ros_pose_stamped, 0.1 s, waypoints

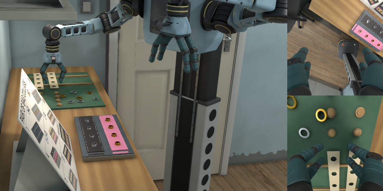R 303 -520 927, 1 2 -100, 87 -50 0, 49, tips 19 -32 131, 19 33 131, -19 33 131, -19 -33 131. L 431 289 1210, 0 0 -100, 0 -100 0, 112, tips 19 66 131, 19 -66 131, -19 -66 131, -19 66 131. Base. Camera 1282 968 1494, -69 -64 -34, -69 72 5
right_pose: {position: {x: 0.3030, y: -0.5199, z: 0.9271}, orientation: {x: -0.866, y: -0.500, z: -0.008, w: 0.005}}
right_gripper: {position: 0.0493}
right_thumb: {thumb_x: 0.0186, thumb_y: -0.0325, thumb_z: 0.1310}
right_index: {index_x: 0.0186, index_y: 0.0330, index_z: 0.1313}
right_middle: {middle_x: -0.0186, middle_y: 0.0329, middle_z: 0.1312}
right_ring: {ring_x: -0.0186, ring_y: -0.0329, ring_z: 0.1308}
left_pose: {position: {x: 0.4308, y: 0.2885, z: 1.2098}, orientation: {x: 1.000, y: 0.000, z: -0.001, w: 0.001}}
left_gripper: {position: 0.1117}
left_thumb: {thumb_x: 0.0186, thumb_y: 0.0661, thumb_z: 0.1310}
left_index: {index_x: 0.0186, index_y: -0.0661, index_z: 0.1310}
left_middle: {middle_x: -0.0186, middle_y: -0.0661, middle_z: 0.1310}
left_ring: {ring_x: -0.0186, ring_y: 0.0661, ring_z: 0.1310}
base: {forward: 0.0000, left: 0.0000, turn_left: 0.000}

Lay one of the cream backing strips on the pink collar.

right_pose: {position: {x: 0.2589, y: -0.5933, z: 0.9245}, orientation: {x: -0.874, y: -0.485, z: 0.000, w: -0.001}}
right_gripper: {position: 0.0495}
right_thumb: {thumb_x: 0.0186, thumb_y: -0.0334, thumb_z: 0.1313}
right_index: {index_x: 0.0186, index_y: 0.0328, index_z: 0.1316}
right_middle: {middle_x: -0.0186, middle_y: 0.0329, middle_z: 0.1315}
right_ring: {ring_x: -0.0186, ring_y: -0.0333, ring_z: 0.1316}
left_pose: {position: {x: 0.4309, y: 0.2884, z: 1.2098}, orientation: {x: 1.000, y: 0.000, z: 0.000, w: 0.001}}
base: {forward: -0.0003, left: 0.0001, turn_left: 0.000}
